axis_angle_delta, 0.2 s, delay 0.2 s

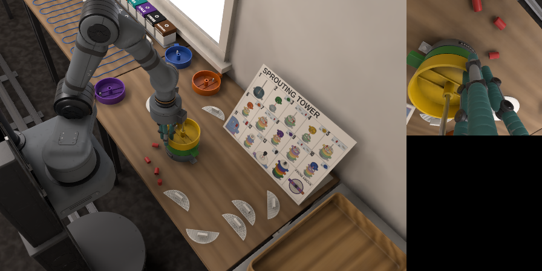R 378 -13 98, 1 0 -100, -99 17 -1, 20. Base. Camera -21 -618 1092, 41 44 -80, 79 -61 8

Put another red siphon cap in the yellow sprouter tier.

position: 0.1 0.1 3.4; rotation: -0.25 -0.68 0.69 0.1
